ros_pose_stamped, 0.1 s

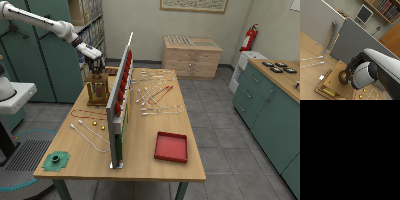R 692 61 238, 1 1 -100, 100 0 1, 10, tips 21 50 176, 34 80 178, 8 82 177, -14 61 80, -31 60 72. Base. Camera 994 -990 753, 5 82 -57, 100 -2 6
pose: {position: {x: 0.6916, y: 0.0613, z: 0.2379}, orientation: {x: -0.708, y: -0.706, z: -0.008, w: 0.001}}
gripper: {position: 0.0100}
thumb: {thumb_x: 0.0206, thumb_y: 0.0499, thumb_z: 0.1761}
index: {index_x: 0.0343, index_y: 0.0801, index_z: 0.1777}
middle: {middle_x: 0.0079, middle_y: 0.0824, middle_z: 0.1775}
ring: {ring_x: -0.0142, ring_y: 0.0610, ring_z: 0.0796}
little: {little_x: -0.0313, little_y: 0.0596, little_z: 0.0723}
base: {forward: 0.0000, left: 0.0000, turn_left: 0.000}

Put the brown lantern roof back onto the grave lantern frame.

pose: {position: {x: 0.6904, y: 0.0612, z: 0.2359}, orientation: {x: -0.701, y: -0.713, z: -0.014, w: -0.007}}
gripper: {position: 0.0000}
thumb: {thumb_x: 0.0230, thumb_y: 0.0769, thumb_z: 0.1661}
index: {index_x: 0.0310, index_y: 0.0672, index_z: 0.1722}
middle: {middle_x: 0.0077, middle_y: 0.0694, middle_z: 0.1715}
ring: {ring_x: -0.0144, ring_y: 0.0613, ring_z: 0.0793}
little: {little_x: -0.0307, little_y: 0.0596, little_z: 0.0724}
base: {forward: 0.0001, left: 0.0001, turn_left: 0.000}
